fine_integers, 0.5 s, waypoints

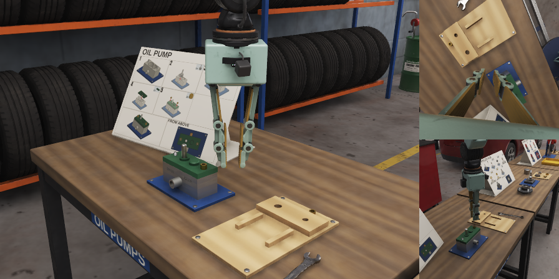R 830 217 114, -1 0 -100, -99 -12 1, 26. Base. Camera 873 -644 467, -10 93 -34, 99 11 -1
82958,21724,11398,23424,-20864,-110,2632,0,0,0

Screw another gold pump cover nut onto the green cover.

88092,20177,10647,29271,-11370,-48,2703,19,-32,1
